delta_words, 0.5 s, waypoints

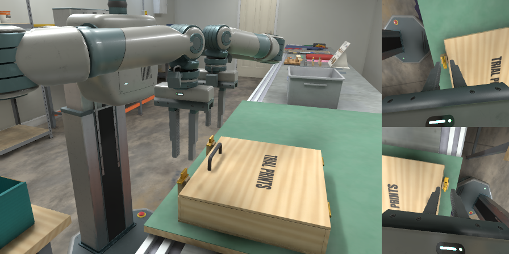R -15 299 631, 0 100 0, -94 0 35, 30. L 76 301 859, 1 100 -2, 93 -1 -38, 28. Base. Camera 447, 0 35 94, 100 -1 0

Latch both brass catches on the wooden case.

R right 2 down 7 near 1 tipaway 0 L left 6 down 5 near 6 tipaway 1 ccw 2 B500500500
